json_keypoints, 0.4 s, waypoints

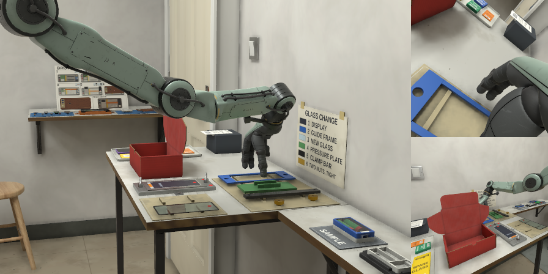R 738 258 885, -1 -1 -100, 0 100 -1, 105, tips 19 -6 149, 31 118 150, 8 118 150, -13 48 80. Camera 92 -1307 1288, 29 94 -18, 96 -29 1
{"arm": {"points": [738.9, 258.8, 1004.7, 738.2, 195.3, 885.3, 737.9, 320.3, 884.2], "thumb": [19.0, -6.0, 149.2], "index": [30.7, 118.1, 150.2], "middle": [8.2, 117.9, 150.1], "ring": [-13.4, 48.3, 79.8]}}

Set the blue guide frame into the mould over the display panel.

{"arm": {"points": [738.2, 256.6, 981.0, 738.1, 194.3, 860.9, 738.1, 319.1, 861.0], "index": [30.6, 118.0, 150.2], "middle": [8.2, 118.2, 150.1], "ring": [-13.2, 48.4, 79.3]}}
